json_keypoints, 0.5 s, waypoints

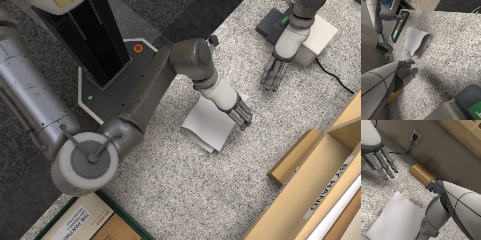R 550 29 112, 0 0 -100, 100 5 0, 104, tips 6 -38 116, 25 139 116, 6 140 115, -11 141 111. L 614 288 75, 37 21 -91, -4 98 21, 37, tips 30 -105 101, 29 -154 104, 5 -162 114, -19 -156 105. Camera 623 -233 953, -15 17 -97, 75 66 -1
{"right": {"points": [550.5, 29.7, 231.9, 488.5, 26.1, 112.0, 612.0, 32.5, 111.8], "thumb": [5.9, -37.5, 115.8], "index": [24.8, 138.6, 115.7], "middle": [6.2, 139.6, 115.3], "ring": [-11.1, 140.8, 110.8]}, "left": {"points": [569.6, 263.9, 183.8, 612.7, 316.5, 80.9, 614.8, 260.4, 69.0], "thumb": [30.5, -104.8, 100.9], "index": [29.0, -154.5, 104.3], "middle": [4.8, -162.3, 114.5], "ring": [-18.8, -156.3, 105.5]}}

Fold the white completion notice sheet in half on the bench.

{"right": {"points": [549.4, 29.3, 160.3, 485.5, 26.4, 41.4, 609.0, 32.4, 39.3], "thumb": [5.6, -33.2, 118.5], "index": [24.8, 135.8, 118.1], "middle": [6.7, 136.7, 117.7], "ring": [-11.2, 137.5, 113.5]}, "left": {"points": [569.9, 263.7, 183.7, 612.9, 316.6, 80.8, 615.0, 260.1, 68.9], "thumb": [30.0, -104.1, 100.6], "index": [29.1, -154.6, 104.2], "middle": [4.7, -166.4, 109.4], "ring": [-18.8, -156.3, 105.4]}}
